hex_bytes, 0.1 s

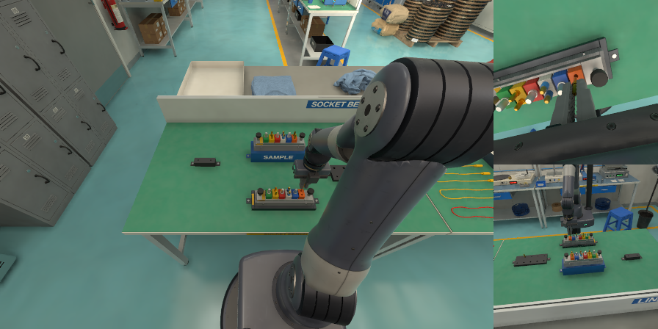R 214 594 374, 0 100 0, 100 0 0, 6. Base. Head 0 52. Camera 713, 0 78 62, 100 0 0

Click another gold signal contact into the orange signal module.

800800800800800800FF2800800800800800
